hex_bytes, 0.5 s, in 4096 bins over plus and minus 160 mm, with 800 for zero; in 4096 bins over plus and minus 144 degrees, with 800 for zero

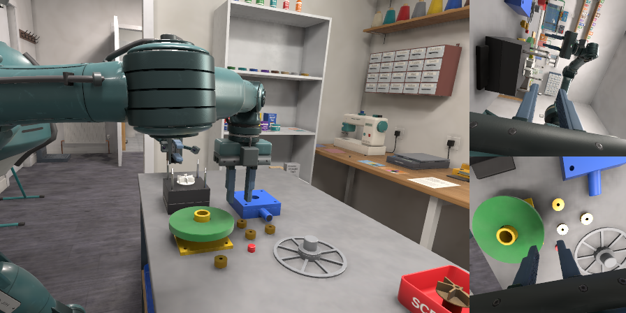R 23 219 581, -1 100 0, 94 1 35, 30. L -159 198 870, 34 -1 -94, 1 -100 1, 30. Base. Camera 323, 1 22 97, 100 -6 0

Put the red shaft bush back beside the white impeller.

5D18BAA14800800800BAC800800800800800800BAB800800800
